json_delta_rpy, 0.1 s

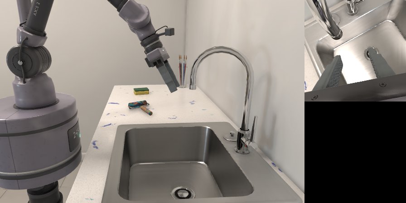R 544 -65 1130, 46 -15 -87, -29 -96 1, 55. Camera 421 -885 1331, 5 95 -30, 100 -6 -1

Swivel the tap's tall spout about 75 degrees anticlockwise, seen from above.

{"arm": {"position": {"x": 15.5, "y": 2.0, "z": 1.0}, "rotation": {"roll": -0.1, "pitch": -0.2, "yaw": -0.1}}}
